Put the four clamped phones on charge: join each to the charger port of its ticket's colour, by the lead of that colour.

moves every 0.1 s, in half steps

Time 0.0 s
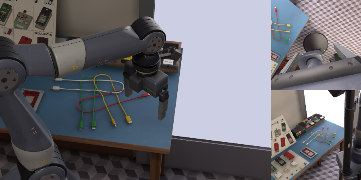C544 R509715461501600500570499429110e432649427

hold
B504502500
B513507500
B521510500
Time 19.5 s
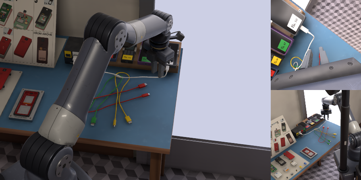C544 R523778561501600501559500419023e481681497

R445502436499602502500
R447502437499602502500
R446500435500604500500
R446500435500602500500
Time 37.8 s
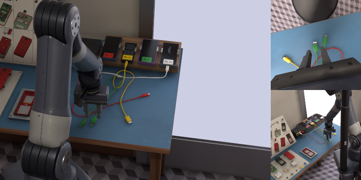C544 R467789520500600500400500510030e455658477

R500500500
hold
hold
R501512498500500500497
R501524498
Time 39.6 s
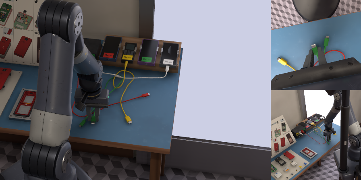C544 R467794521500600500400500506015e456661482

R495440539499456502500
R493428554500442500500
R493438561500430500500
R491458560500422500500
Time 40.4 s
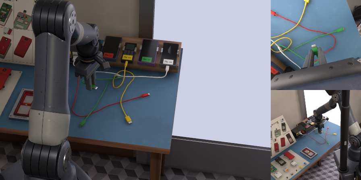C544 R464777546501600499461500408015e452661483

R492498563502400501500
R491498565502398501500
R493500566502398501500
R493500566501398498500
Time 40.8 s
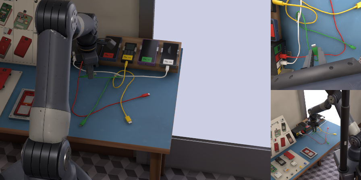C544 R462777561501600500537500407015e451667492

R492500563501400498500
R490498562502398501500
R493500554502398501500
R496504542502406501500
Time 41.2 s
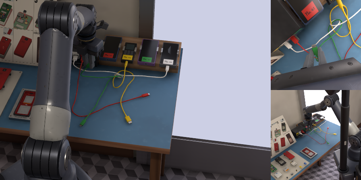C544 R461777574501600502591500459015e451674501

R496514542502432501500
R497522547502462501500
R498530541501484498500
R502532527
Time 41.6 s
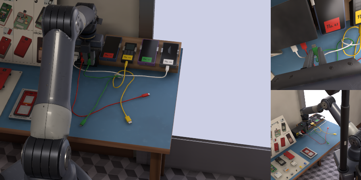C544 R460783583501600502599499484015e451682508

R503518511502500501500
R502504501
hold
hold
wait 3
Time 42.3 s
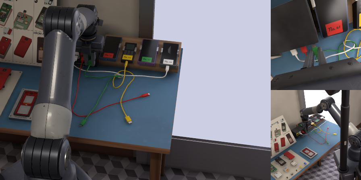C544 R461784584500600502599500483015e452684510

R500496496
hold
hold
hold
R500498504
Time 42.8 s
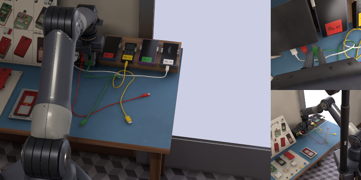C544 R461784584500600502599500483015e452684510

R501498510
R503498511
R503498511
R502498513
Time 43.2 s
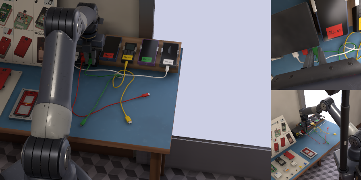C544 R461784587500600502599500483015e452686511

R504498516
R505498519
R505498522
R503498518
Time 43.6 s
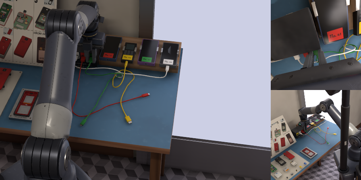C544 R461784589500600501599500483015e452689513

hold
hold
R501498503
R500498496
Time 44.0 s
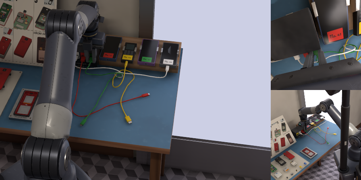C544 R461784589500600501599500483015e452688513

R500498493
hold
hold
R500496493498500499510
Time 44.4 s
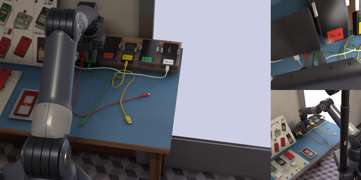C544 R461784589500600503599500483015e452687512

R500496493498500499507
hold
hold
R500496496
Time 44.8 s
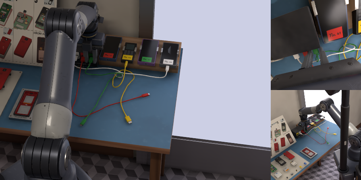C544 R461784588501600502599500483022e452687512

R502478489
R506460478502506501508
R518462459500536500500
R528478442500568500500
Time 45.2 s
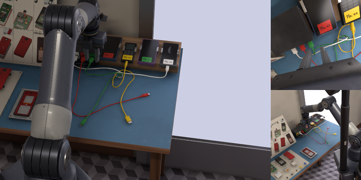C544 R464778582501600502594500465030e452681507

R540492423500592500500
R550498411497606501500
R552502407497610501500
R552502407500612500500
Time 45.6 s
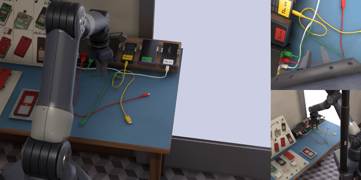C544 R474778563501600501540500408030e456671497

R551502409500610500500
R551502409499610502500
R551504409499610502500
R549504412500610500500
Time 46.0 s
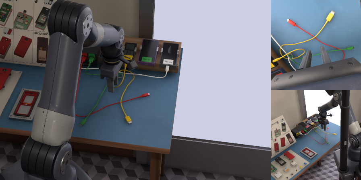C544 R484779546500600500469500405030e461664486

R541504424498610499500
R537506436500604500500
R538520434500576500500
R539532428500546500500
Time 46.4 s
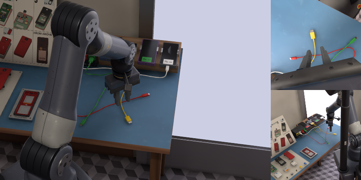C544 R494782528500600500411500454030e465661479

R532538444500522500500
R519538465
R508522484
R501506494
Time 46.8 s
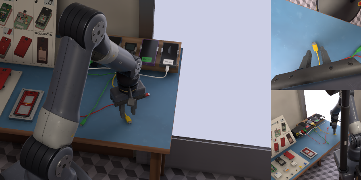C544 R497789521500600500409500459030e470663479

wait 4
R500500500
hold
hold
hold
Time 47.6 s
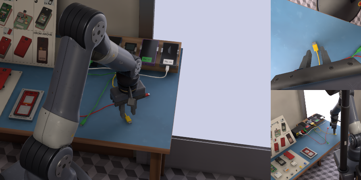C544 R497789522500600500409500459030e470663479

R501512498500500500497
R501526498500500500497
R501530498
R501526498
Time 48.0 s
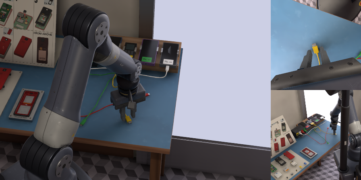C544 R498794522500600500409500459027e472665482

R499514497
hold
R500502500
R500502500499500502473
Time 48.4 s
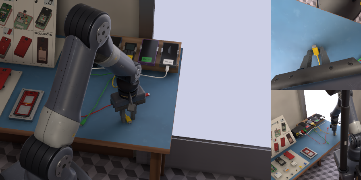C544 R498795522500600500409500459027e472666483

hold
R498502499500500500500
hold
hold
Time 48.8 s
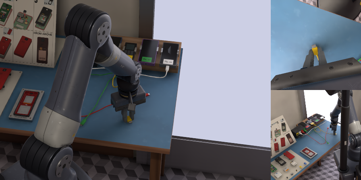C544 R498795522500600500409500459015e472666483

hold
R491482504500488500500
R482460515500476500500
R467434531500462500500
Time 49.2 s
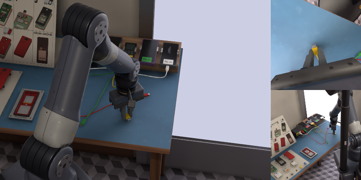C544 R496791524500600500413500451015e469664481

R455424543499450502500
R447436552499436502500
R441458558500424500500
R434478565502414501500
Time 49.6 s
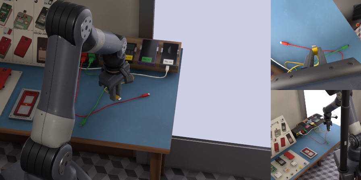C544 R486779533501600499439500421015e460660480

R429490571502408501500
R424498575500406500500
R419500579500404500500
R420500578501406503500
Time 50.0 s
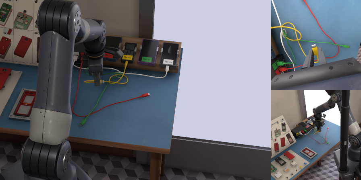C544 R468777552501600500514499401015e453664489

R419498579501406503500
R422498579502408501500
R422500579502408501500
R423500577502404501500
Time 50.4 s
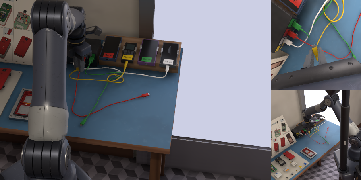C544 R450777571501600500576499435015e446672500

R432502569502410501500
R445510560502430501500
R463522550502458501500
R480530537502482501500
